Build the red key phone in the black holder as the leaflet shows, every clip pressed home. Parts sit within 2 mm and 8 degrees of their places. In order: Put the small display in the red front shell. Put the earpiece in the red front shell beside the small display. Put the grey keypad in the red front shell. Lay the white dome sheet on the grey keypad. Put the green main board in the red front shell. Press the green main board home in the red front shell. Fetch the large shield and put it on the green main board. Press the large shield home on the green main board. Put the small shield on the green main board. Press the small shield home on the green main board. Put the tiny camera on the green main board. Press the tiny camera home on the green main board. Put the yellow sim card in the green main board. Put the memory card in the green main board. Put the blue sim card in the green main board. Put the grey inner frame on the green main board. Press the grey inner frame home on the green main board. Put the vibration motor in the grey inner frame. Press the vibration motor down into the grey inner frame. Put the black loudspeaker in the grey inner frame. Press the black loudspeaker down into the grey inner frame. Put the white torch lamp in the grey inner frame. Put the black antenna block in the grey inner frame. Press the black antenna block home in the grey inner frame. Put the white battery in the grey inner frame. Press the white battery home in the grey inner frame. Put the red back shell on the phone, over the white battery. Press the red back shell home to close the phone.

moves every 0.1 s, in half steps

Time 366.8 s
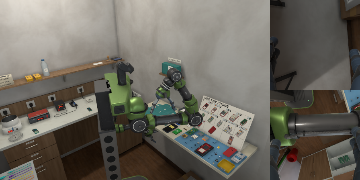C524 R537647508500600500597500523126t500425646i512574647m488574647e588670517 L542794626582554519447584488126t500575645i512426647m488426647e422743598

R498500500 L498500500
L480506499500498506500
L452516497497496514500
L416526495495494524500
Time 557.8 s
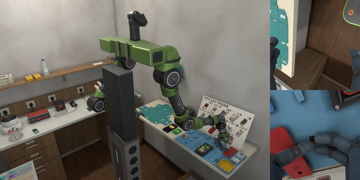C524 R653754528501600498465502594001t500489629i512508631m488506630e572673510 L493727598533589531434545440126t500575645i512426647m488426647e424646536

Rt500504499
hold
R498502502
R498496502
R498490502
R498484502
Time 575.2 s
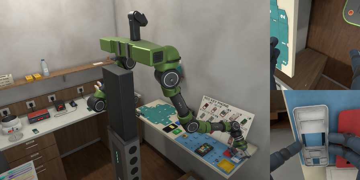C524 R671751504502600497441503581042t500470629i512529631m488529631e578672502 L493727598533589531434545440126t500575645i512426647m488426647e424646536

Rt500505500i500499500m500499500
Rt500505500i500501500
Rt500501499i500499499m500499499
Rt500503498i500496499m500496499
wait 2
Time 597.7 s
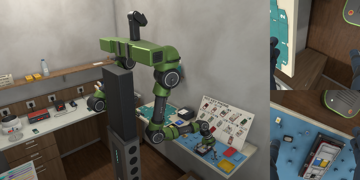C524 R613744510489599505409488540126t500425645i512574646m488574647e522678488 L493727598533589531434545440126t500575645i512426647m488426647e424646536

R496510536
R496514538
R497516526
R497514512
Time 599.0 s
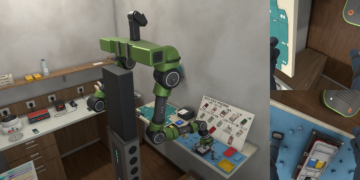C524 R612747514489599505409488540126t500425645i512574646m488574647e523678487 L493727598533589531434545440126t500575645i512426647m488426647e424646536

R481500485
R477500485
R477500483
R477500483
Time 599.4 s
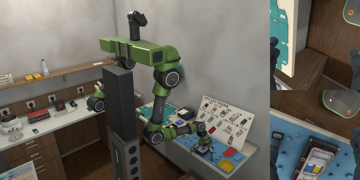C524 R608747512489599505409488540126t500425645i512574646m488574647e520677486 L493727598533589531434545440126t500575645i512426647m488426647e424646536

R483500487
hold
R498496498
R502490502
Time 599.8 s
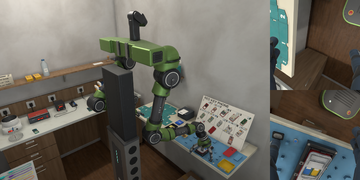C524 R607747510489599505409488540126t500425645i512574646m488574647e517677485 L493727598534589531434545440126t500575645i512426647m488426647e424646536

R508484504
R510480509
R508484506
hold
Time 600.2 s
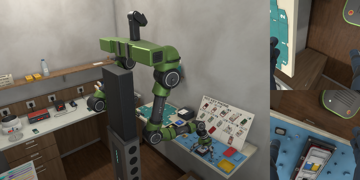C524 R608745511489599505409488540126t500425645i512574646m488574647e518677485 L493727598533589531434545440126t500575645i512426647m488426647e424646536

hold
hold
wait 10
R502494500500518498500t500505500i500495500m500495500
R502490500500538498500t500513500i500488500m500488500
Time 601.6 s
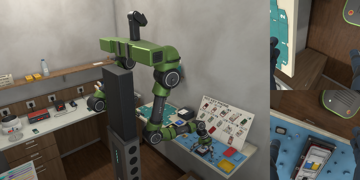C524 R608744511489599505410488541126t500426645i512573647m488573647e518677485 L493727598534589531434545440126t500575645i512426647m488426647e424646536

R502488500500558498500i500488500m500488500
R502490498498570498500t500512500i500489500m500489500
R502492498498578498500t500512500i500489500m500489500
R504494498498582498500t500512500i500489500m500489500
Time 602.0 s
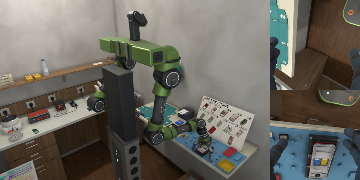C524 R608743511492599508428489568100t500441646i512559647m488558647e521678485 L493727598534589531434545440126t500575645i512426647m488426647e424646536

R504496498498584500500t500512500i500489500m500489500
R504496498496582500500t500512497i500489499m500489499
R502498498496582500500t500512492i500489495m500489495
R502498500496582500500t500513487i500488490m500488490
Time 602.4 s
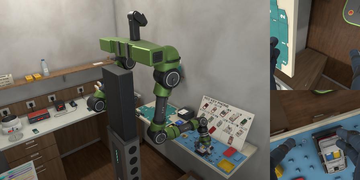C524 R609742511497599509463490592071t500456643i512545646m488545646e526679487 L493727598534589531434545440126t500575645i512426647m488426647e424646536

R502498500496584500500t500512487i500487485m500487485
R502498500498582500500t500511491i500489488m500489488
R502498498500582496500t500511495i500489493m500490493
R502498498505580490500t500510498i500490497m500490497
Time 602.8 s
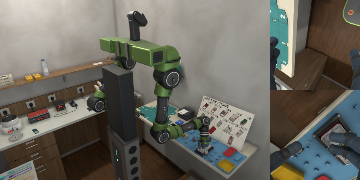C524 R609742511501600509505491599042t500471630i512530631m488530631e531679489 L493727598533589531434545440126t500575645i512426647m488426647e424646536

R500500498509578484500t500512499i500488499m500488499
R500500498513576479500t500512500i500488500m500488500
R500500496515576477500t500508500i500489500m500488500
R498500496517578477500t500502499i500499499m500498499
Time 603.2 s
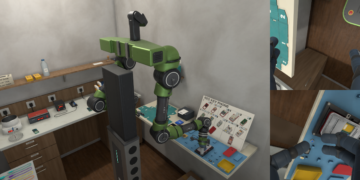C524 R610742511513599511539485591018t500483629i512518631m488518631e529679489 L493727598533589531434545440126t500575645i512426647m488426647e424646536

R500500498519578481500t500503500i500497500m500497500
R500500498519580485500t500501500i500499500m500499500
R500502500521580489500t500504499i500497500m500497500
R502502500520580493500t500501500i500500501m500499500
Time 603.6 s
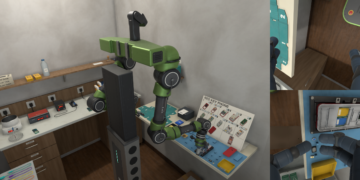C524 R610742510529595512573470562011t500486629i512514630m488514630e525679489 L493727598534589531434545440126t500575645i512426647m488426647e424646536

R502502500520580495500t500502499i500499499m500499499
R502500500520580499500t500500501i500498500m500499500
R502500498520580503500t500501499i500498499
R502500498520580507500t500502499i500498499m500498499
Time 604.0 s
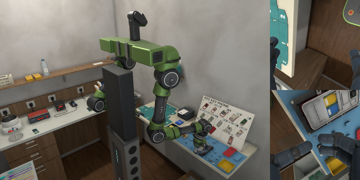C524 R611742510534593509589464529009t500487629i512513630m488513630e524678490 L493727598533589531434545440126t500575645i512426647m488426647e424646536

R502502500519580511500t500500501i500499500m500499500
R502502500519578515500t500499501
R504502500517578519500i500500501m500500501
R506500500517578521500
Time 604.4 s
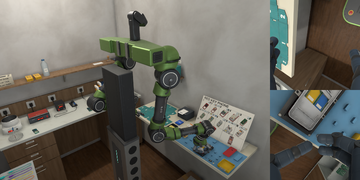C524 R611743510531595504594470481008t500487629i512512630m488512630e525679491 L493727598534589531434545440126t500575645i512426647m488426647e424646536

R506500500515578525500
R504502498512576527500
R506502498512576531500
R506502498510576533500
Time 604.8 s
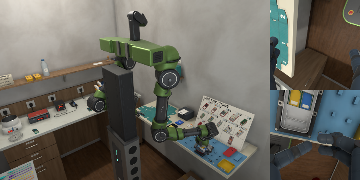C524 R611743510519598500581485443008t500487629i512512631m488512631e530679493 L493727598533589531434545440126t500575645i512426647m488426647e424646536

R506502498510576533500
R506504498508576531500
R504504498507578522500
R504504500505580514500
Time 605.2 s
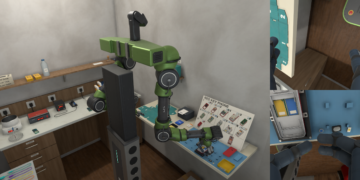C524 R612744510503600501554499416008t500487629i512512631m488512631e534680494 L493727598533589531434545440126t500575645i512426647m488426647e424646536

R502504500504582508500
R500504500504582504500
R502504498504582500500
R502506498504582500500
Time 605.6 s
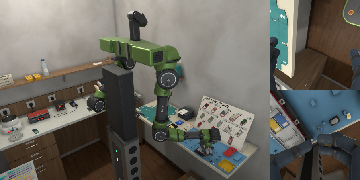C524 R613744510499600502513502401008t500487629i512512631m488512631e530679494 L493727598533589531434545440126t500575645i512426647m488426647e424646536

R502508498504582498500
R502508500502582498500
R502510500502582498500
R502510500502582498500
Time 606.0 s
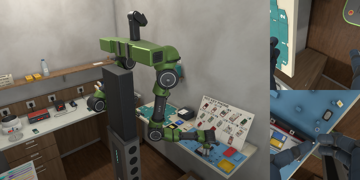C524 R613746509501600504471504405008t500487629i512512631m488512631e522678494 L493727598533589531434545440126t500575645i512426647m488426647e424646536

R502514500502572498500
R500514500502558498500
R500512500502536498500
R500508500500520498500
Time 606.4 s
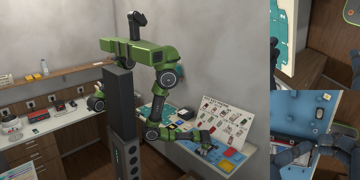C524 R613748509503600504441505420008t500487629i512512631m488512631e517677494 L493727598534589531434545440126t500575645i512426647m488426647e424646536

hold
hold
hold
hold
R504502496
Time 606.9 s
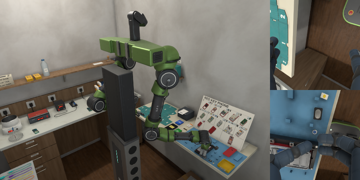C524 R613748509503600504438505422008t500487629i512512631m488512631e516677494 L493727598533589531434545440126t500575645i512426647m488426647e424646536

R506506492
R506512492
R504516494
R502518498
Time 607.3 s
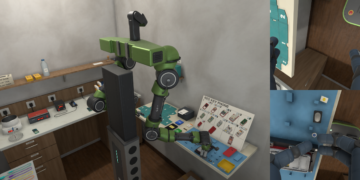C524 R614750508503600504438505422008t500487629i512512631m488512631e517677494 L493727598534589531434545440126t500575645i512426647m488426647e424646536

R502516500
R500514500
R500510500
R500506500
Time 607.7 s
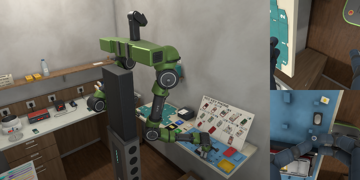C524 R614752508503600504438505422008t500487629i512512631m488512631e518677494 L493727598533589531434545440126t500575645i512426647m488426647e424646536

hold
hold
hold
R498504500
R498508500
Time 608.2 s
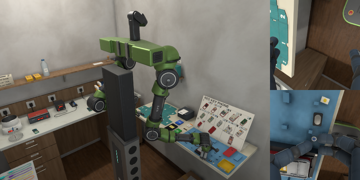C524 R614752508503600504438505422008t500487629i512512631m488512631e518677494 L493727598533589531434545440126t500575645i512426647m488426647e424646536

R498510500
R500510500
hold
hold
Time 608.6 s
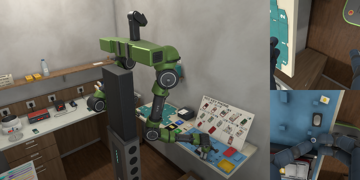C524 R614754508503600504438505422008t500487629i512512631m488512631e518677494 L493727598534589531434545440126t500575645i512426647m488426647e424646536

Rt500504500i500496500m500496500
Ri500495500m500495500
Rt500505500
Rt500504500i500495500m500495500
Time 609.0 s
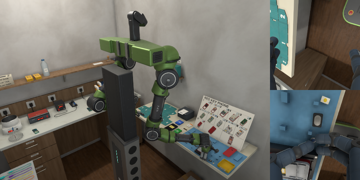C524 R614754508504600504438505422001t500490629i512508631m488508631e518677494 L493727598534589531434545440126t500575645i512426647m488426647e424646536

Rt500499500i500499500m500499500
Rt500501499i500498499m500499499
hold
Rt500503499i500498499m500499499
hold
R498498500
R498494500
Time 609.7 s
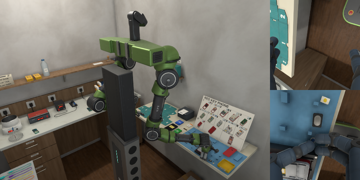C524 R614754508504600504438505422000t500491629i512508631m488506630e518677494 L493727598534589531434545440126t500575645i512426647m488426647e424646536

R498490500
R500484500
hold
Ri500496498
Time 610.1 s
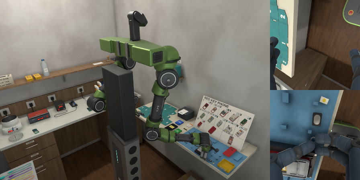C524 R614752508503600504438505422000t500491629i512509631m488506630e518677494 L493727598533589531434545440126t500575645i512426647m488426647e424646536

R500496502
hold
hold
hold
R500490502
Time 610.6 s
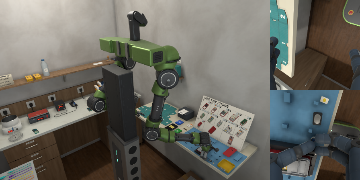C524 R614751508503600504438505422000t500491629i512508631m488506630e518677494 L493727598533589531434545440126t500575645i512426647m488426647e424646536

R502480506
R507468520
R512462539
R524460570
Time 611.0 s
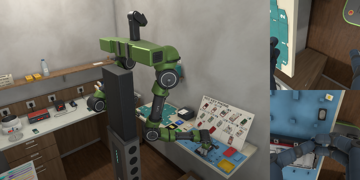C524 R615748510503600504438505422000t500491629i512508631m488506630e517677493 L493727598534589531434545440126t500575645i512426647m488426647e424646536

R534464598
R541476619
R543488623
R536502608502500500500
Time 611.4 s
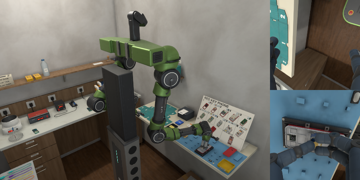C524 R621744528503600503438505422000t500491629i512508631m488506630e524679490 L493727598534589531434545440126t500575645i512426647m488426647e424646536

R527512586
R519516557
R510518535
R505514518
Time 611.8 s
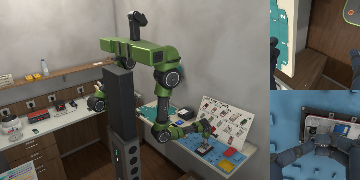C524 R624746537503600504438505422000t500491629i512508631m488506630e531680490 L493727598533589531434545440126t500575645i512426647m488426647e424646536

R502508508
hold
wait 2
R498502500
R498504500
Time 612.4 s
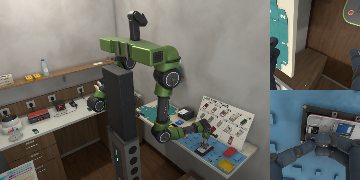C524 R624747538503600504438505422000t500491629i512508631m488506630e532680490 L493727598533589531434545440126t500575645i512426647m488426647e424646536

hold
Rt500502499i500497498
Rt500501500i500499500
Rt500499500i500501500m500501500
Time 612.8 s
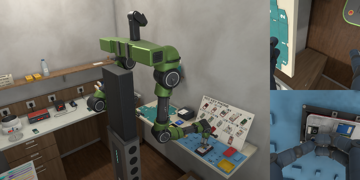C524 R624747538503600504438506422000t500491629i512509631m488506630e532680490 L493727598533589531434545440126t500575645i512426647m488426647e424646536

Rt500497500i500502500m500503500
Ri500503500
Rt500497500m500503500
hold
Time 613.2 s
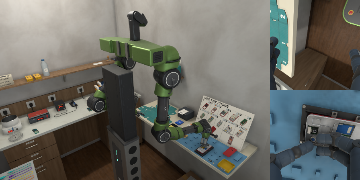C524 R624747538503600504438505422005t500488629i512511631m488509630e532680490 L493727598533589531434545440126t500575645i512426647m488426647e424646536

hold
Rt500499500
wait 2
R500496500
R500492498498500500500t500496500i500504499m500505500
R498488492492500506500t500497501
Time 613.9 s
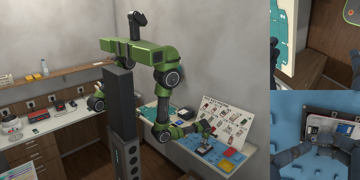C524 R624747538503600504438505422009t500486629i512513631m488511630e532680490 L493727598533589531434545440126t500575645i512426647m488426647e424646536

R495486484485500511500m500505501
R495492482481500515500
R495500482483500515500
R497508488487500511500
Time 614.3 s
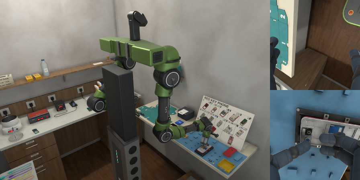C524 R623746535496600495438494422014t500484630i512515630m488515630e534680491 L493727598533589531434545440126t500575645i512426647m488426647e424646536

R498512492
R498516496
R498516498
R498516498
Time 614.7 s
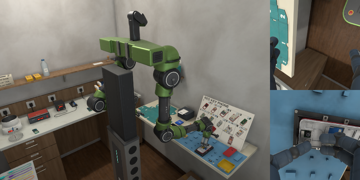C524 R623747535495600494438492422012t500486628i512515630m488515631e536680492 L493727598534589531434545440126t500575645i512426647m488426647e424646536

Rt500498501
Rt500497502
hold
Rt500496504
Rt500495504
Rt500495505
Rt500494505
